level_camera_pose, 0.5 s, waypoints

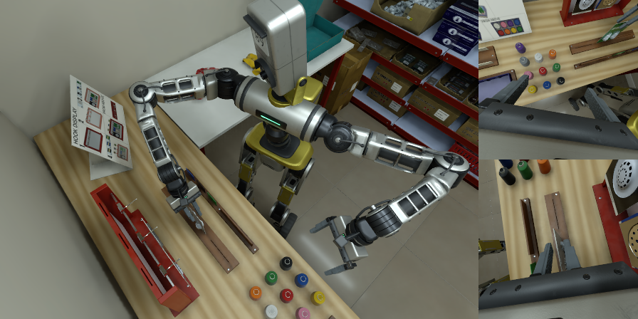R -156 987 384, 34 87 -37, -76 3 -65, 22. L 244 819 212, -49 86 -10, -21 0 98, 110. Base. Camera 1147, 1 84 54, 100 -1 0
R461747346534587463424503435022 L561705303451586490479500598110 B500500500

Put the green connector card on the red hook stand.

R461748346534587463424502435000 L561705303450586490480500598110
